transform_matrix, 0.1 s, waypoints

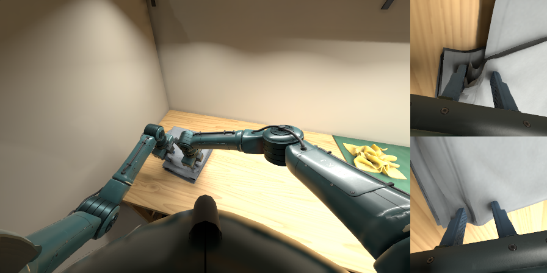R 499 45 840, 22 -10 -97, 89 -39 24, 40. L 545 181 835, 20 -8 -98, 89 -40 21, 40. Base. Head 0 45. Camera 110 0 1410, 71 0 -71, 0 -100 0
right matrix: 0.402 0.889 0.220 0.499 0.916 -0.390 -0.096 0.045 0.001 0.240 -0.971 0.840; gripper: 0.040
left matrix: 0.407 0.892 0.198 0.545 0.913 -0.399 -0.082 0.181 0.006 0.214 -0.977 0.835; gripper: 0.040
base: 0.000 0.000 0.000
head: 0.001 0.787

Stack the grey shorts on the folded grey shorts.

right matrix: 0.402 0.898 0.177 0.497 0.916 -0.394 -0.078 0.045 -0.001 0.193 -0.981 0.840; gripper: 0.045
left matrix: 0.407 0.896 0.179 0.543 0.913 -0.401 -0.072 0.183 0.007 0.193 -0.981 0.835; gripper: 0.044
head: 0.015 0.782
